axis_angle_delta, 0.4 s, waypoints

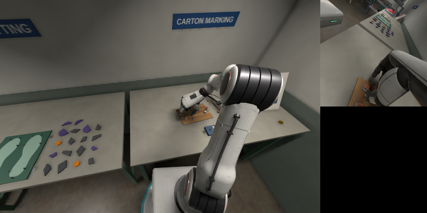R 522 -68 78, 0 0 -100, -9 100 0, 27, tips 21 33 176, 22 100 178, 9 62 105, -14 57 94, -30 55 84. Base. Camera 21 152 729, 67 -3 -74, -5 -100 0

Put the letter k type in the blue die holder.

position: 0.2 0.3 -0.5; rotation: 0.22 0.02 0.98 1.9; gripper: 2.7; thumb: 0.0 0.0 0.0; index: 0.1 -0.1 0.0; middle: 0.0 0.0 -0.1; ring: 0.0 0.0 -0.1; little: 0.0 0.0 0.0
base: 0.0 0.0 0.0
